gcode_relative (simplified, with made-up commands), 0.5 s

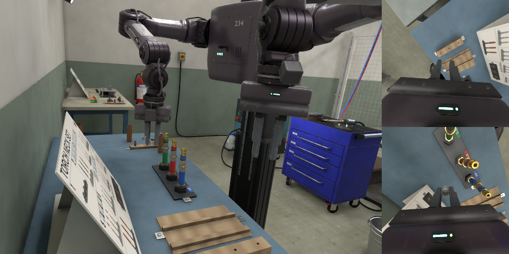R 410 -50 166, 0 -1 -100, -71 70 0, 18. L 449 400 286, 0 0 -100, 63 -78 0, 20. Base. Camera 837 644 434, -63 -74 -25, -77 63 8

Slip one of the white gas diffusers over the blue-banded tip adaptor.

T1 G91 G1 X-56.8 Y85.0 Z34.3 A0.3 B-0.3 C18.4 S0.2
T2 G91 G1 X-0.2 Y0.3 Z0.0
